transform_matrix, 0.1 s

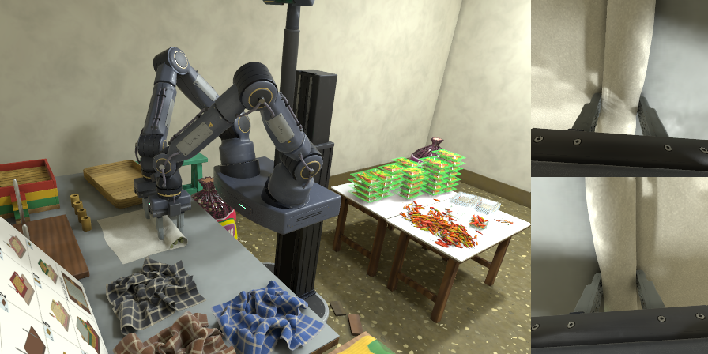R 459 -33 796, 0 0 -100, 100 -4 0, 43. L 466 99 795, 0 0 -100, -100 4 0, 47. Base. Camera 836 997 1390, -57 -72 -39, -80 59 7
right matrix: 0.040 0.999 -0.004 0.459 0.999 -0.040 0.003 -0.033 0.003 -0.004 -1.000 0.796; gripper: 0.043
left matrix: -0.043 -0.999 0.005 0.466 -0.999 0.043 0.000 0.099 -0.001 -0.005 -1.000 0.795; gripper: 0.047
base: 0.000 0.000 0.000

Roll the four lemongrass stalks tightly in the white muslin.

right matrix: 0.040 0.999 -0.029 0.458 0.999 -0.040 -0.002 -0.033 -0.003 -0.029 -1.000 0.796; gripper: 0.039
left matrix: -0.043 -0.999 -0.028 0.465 -0.999 0.043 0.000 0.099 0.001 0.028 -1.000 0.796; gripper: 0.043
